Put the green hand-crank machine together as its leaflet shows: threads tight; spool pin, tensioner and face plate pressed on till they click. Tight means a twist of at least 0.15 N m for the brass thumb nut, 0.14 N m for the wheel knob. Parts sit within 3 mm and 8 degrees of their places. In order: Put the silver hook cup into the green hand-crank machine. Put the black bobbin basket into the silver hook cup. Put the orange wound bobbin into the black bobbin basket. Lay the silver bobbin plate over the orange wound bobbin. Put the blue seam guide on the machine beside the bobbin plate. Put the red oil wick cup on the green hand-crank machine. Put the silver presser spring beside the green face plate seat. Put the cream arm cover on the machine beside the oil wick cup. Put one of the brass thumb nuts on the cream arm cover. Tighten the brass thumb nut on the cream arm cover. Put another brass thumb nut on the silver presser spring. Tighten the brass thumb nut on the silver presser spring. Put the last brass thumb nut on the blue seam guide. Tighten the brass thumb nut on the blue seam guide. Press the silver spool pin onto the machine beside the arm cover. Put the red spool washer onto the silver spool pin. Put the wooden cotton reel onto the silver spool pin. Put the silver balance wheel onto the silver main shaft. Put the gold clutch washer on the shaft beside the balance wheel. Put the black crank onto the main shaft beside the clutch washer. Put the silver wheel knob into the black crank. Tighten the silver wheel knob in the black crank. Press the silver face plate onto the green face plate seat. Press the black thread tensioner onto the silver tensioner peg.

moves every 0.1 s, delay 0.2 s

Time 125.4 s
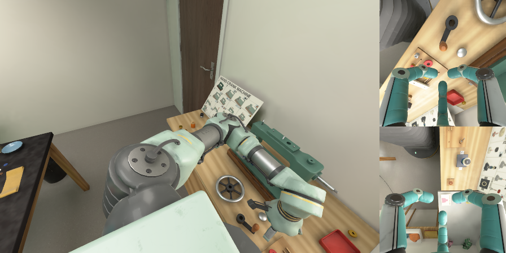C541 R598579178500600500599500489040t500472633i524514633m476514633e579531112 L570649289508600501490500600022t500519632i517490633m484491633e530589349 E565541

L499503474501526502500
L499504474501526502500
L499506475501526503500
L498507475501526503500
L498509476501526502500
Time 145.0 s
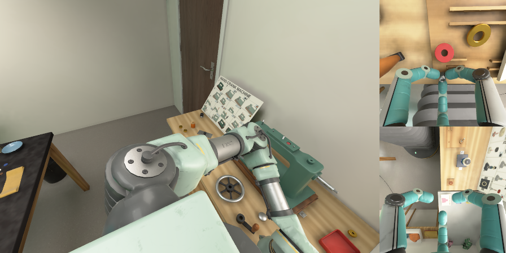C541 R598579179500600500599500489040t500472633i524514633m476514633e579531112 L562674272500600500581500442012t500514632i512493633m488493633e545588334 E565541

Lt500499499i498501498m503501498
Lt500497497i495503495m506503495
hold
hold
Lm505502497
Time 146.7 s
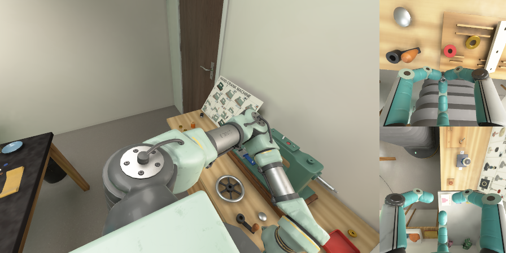C541 R598579179500600500599500489040t500472633i524514633m476514633e579531112 L563659277501600500588499453008t500512632i510494632m489494632e545579340 E565541

L507441545500473501500
L507443548500473501500
L508446550500474500500
L508448552500474500500
L508450554500474500500
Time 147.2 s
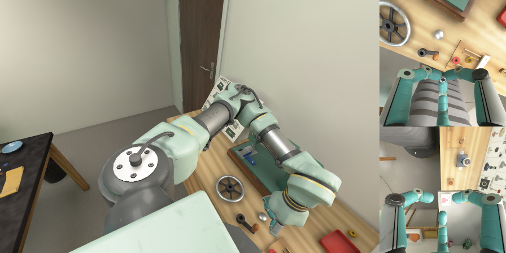C541 R598579178500600500599500489040t500472633i524514633m476514633e579531112 L567636293500600500599500487007t500512632i510494632m489494632e535563352 E565541

L508452556500473500500i496502497m504503497
L508454558501473500500
L509456559501473500500
L510458560501474500500
L510460561500474500500
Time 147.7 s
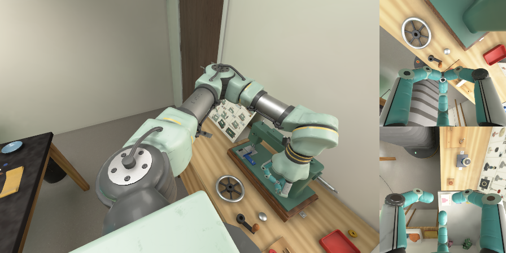C541 R598579178500600500599500489040t500472633i524514633m476514633e579531112 L571617314501600500597499523008t500512632i510494632m489495632e521551361 E565541

L510462563500474500500
L511465564500473500500
L511468566500473500500
L512472567501474500500
L512476568501474500500
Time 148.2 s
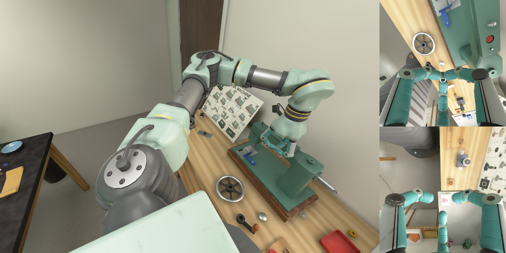C541 R598579178500600500599500489040t500472633i524514633m476514633e579531112 L576602338500600500583500555008t500512632i510494632m489495632e511544365 E565541

L512480569501474500500
L513486570501473500500
L513493570501474500500
L512502566501475499500
L510509559501478499500
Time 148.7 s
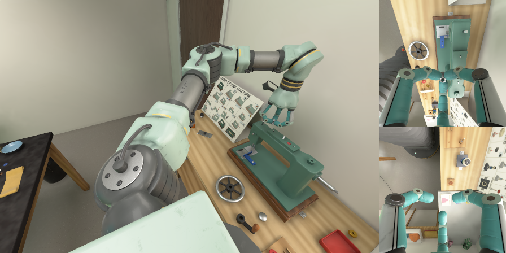C541 R598579178500600500599500489040t500472633i524514633m476514633e579531112 L582595365500600500558500581008t500512632i510494632m489495632e511539364 E565541

L507515545501483499500
L504517530501488500500
L501514515i497503498m505502497
L499510506
hold
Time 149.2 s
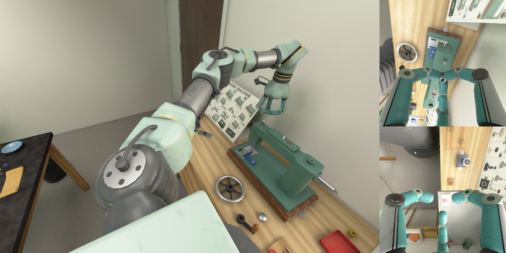C541 R598579178500600500599500489040t500472633i524514633m476514633e579531111 L586599384500600500536500593008t500512632i510494632m489495632e519542361 E565541

hold
hold
hold
hold
hold
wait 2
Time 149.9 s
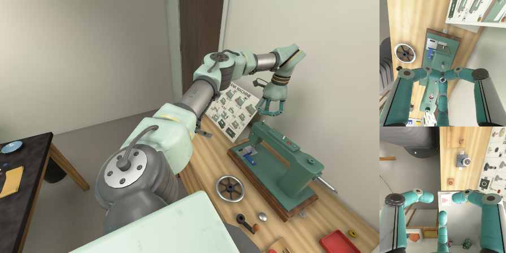C541 R598579178500600500599500489040t500472633i524514633m476514633e579531111 L586601386500600501535499594008t500512632i510494632m489494632e519544361 E565541

hold
L499498498
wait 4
L498500499
L499503499
L499505499
L499506499
L499506499499500499500
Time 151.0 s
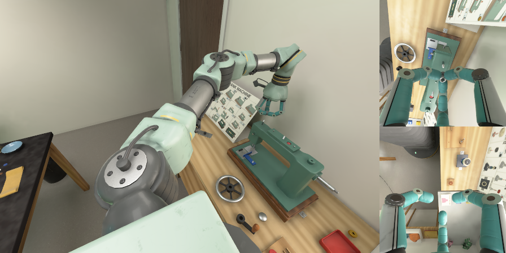C541 R598579178500600500599500489040t500472633i524514633m476514633e579531111 L586601385500600501535499594008t500512632i510494632m489494632e519544361 E565541

L499506499
L499507499
L499507499
L498507500
L498507500
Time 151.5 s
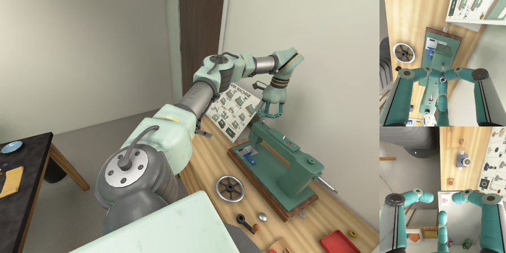C541 R598579178500600500599500489040t500472633i524514633m476514633e579531111 L587604385501600500535500594008t500512632i510494632m489494632e519545361 E565541

L498507500
L499507499
L499507499
L499507499
L499506499
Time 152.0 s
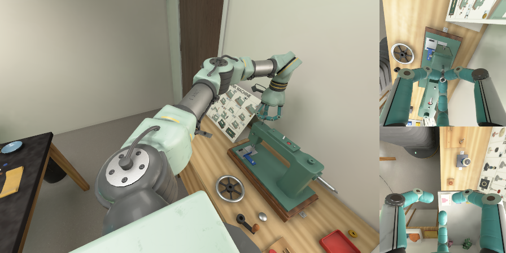C541 R598578178500600500599500489040t500472633i524514633m476514633e579531111 L587607385501600500535500594008t500512632i510494632m489494632e519547361 E565541

L498506499
L498506499i496502498m504503497
L498507499
L499507499
L499507499
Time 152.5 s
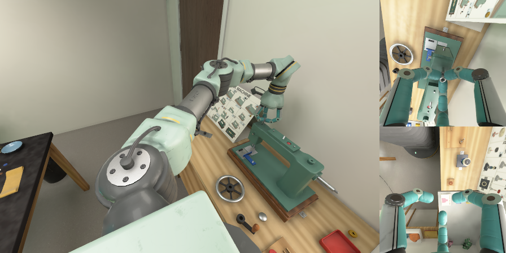C541 R598579178500600500599500489040t500472633i524514633m476514633e579531111 L587610385501600500535500594008t500512632i510494632m489495632e519549362 E565541

L499507499
L499506499
L499506499
L499504499
L498503499
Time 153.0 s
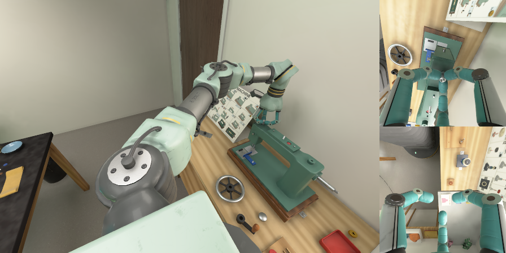C541 R598578178500600500599500489040t500472633i524514633m476514633e579531111 L587614385501600500535500594008t500512632i510494632m489495632e519551362 E565541

hold
hold
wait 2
Lt500499499i498501499m502501499
Lt500501500i501500500m499500500
Lt500502500i502499500m498499500
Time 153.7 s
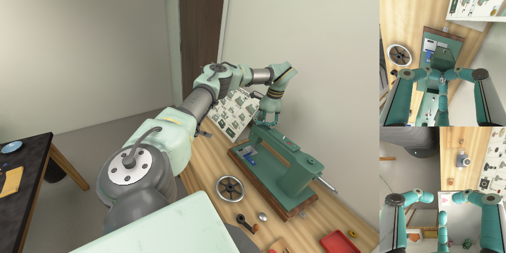C541 R598578178500600500599500489040t500472633i524514633m476514633e579531111 L587615385501600500535500594008t500512632i510494632m489495632e519552362 E565541

Lt500503500i503498500m497498500
Lt500504500i504498500m497498500
Li504498500m497498500
Lm498498500
L499498500
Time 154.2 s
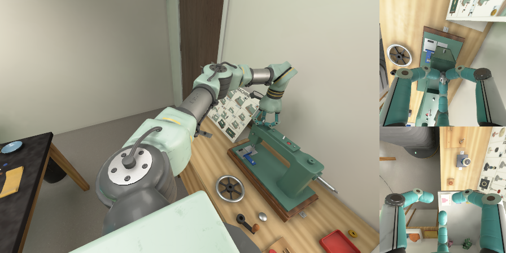C541 R598579178500600500599500489040t500472633i524514633m476514633e579531111 L587615385501600500535500594015t500516632i513493632m486493632e519552362 E565541

L499497500
L499494499t500502500i501499500m499499500
L499487499t500510501i508495500m492495500
L499478499t500510501i508495500m492495500
L499468499
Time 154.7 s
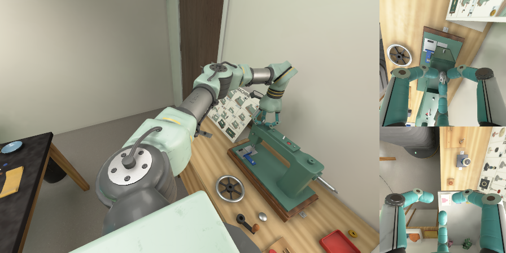C541 R598578178500600500599500489040t500472633i524514633m476514633e579531111 L587615385501600500535500594021t500519632i516491632m484491632e519552362 E565541

L499461499
L498463499
L498470499
L498481499
hold
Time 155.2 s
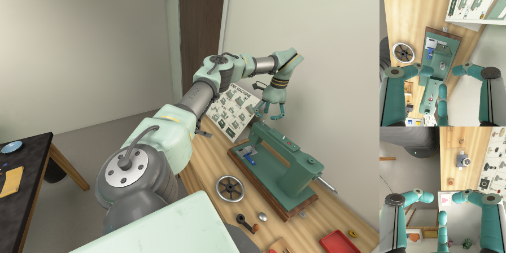C541 R598578178500600500599500489040t500472633i524514633m476514633e579531111 L587603385501600500535500594039t500528633i524486633m476487632e519545361 E565541

hold
hold
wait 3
L498498492t500504500i504497501m496497501
L497497482500501500500t500505502i505497502m495497502
L496496465500505501500
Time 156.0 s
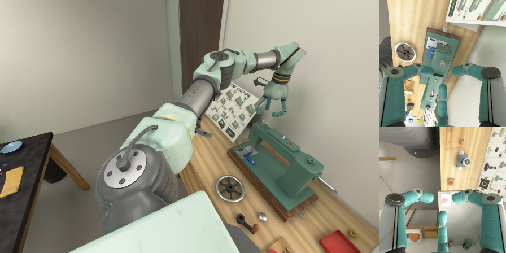C541 R598579178500600500599500489040t500472633i524514633m476514633e579531111 L587600385501600500535500594039t500528633i524486633m476487632e519543361 E565541

L495496449500509502500t500502501
L494497436501515503500
L494499428501520503500
L494504425501523504500
L495508424500524505500
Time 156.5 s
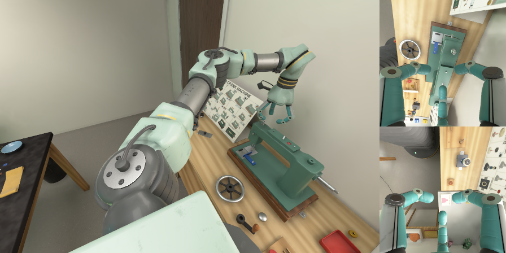C541 R598578178500600500599500489040t500472633i524514633m476514633e579531111 L586599372499600500542500591050t500533635i529483634m471484634e516542362 E565541

L496512424500525505500
L496516425499525505500
L497520426499525505500
L497523428499525505500
L498526429499525505500
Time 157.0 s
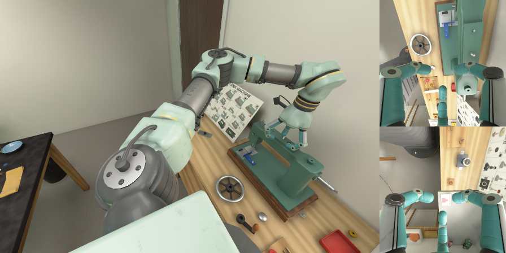C541 R598579178500600500599500489040t500472633i524514633m476514633e579531112 L584602343494600503568502573050t500533634i529483634m471484634e519542361 E565541

L499528429499525505500
L500530430498525505500
L500532431498525506500
L499534432497525506500
L500535433497525506500
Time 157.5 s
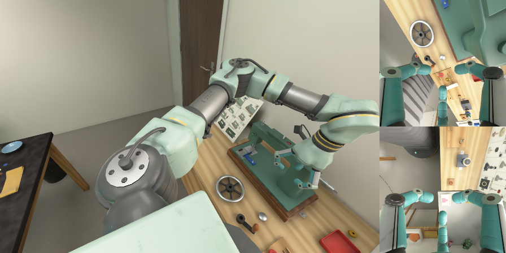C541 R598579178500600500599500489040t500472633i524514633m476514633e579531112 L583613315488599506589508546050t500533634i529483634m471484634e533546353 E565541

L500537434497525506500
L501538435497525506500
L501540435497525506500
L501540436496525506500
L501541437496525506500
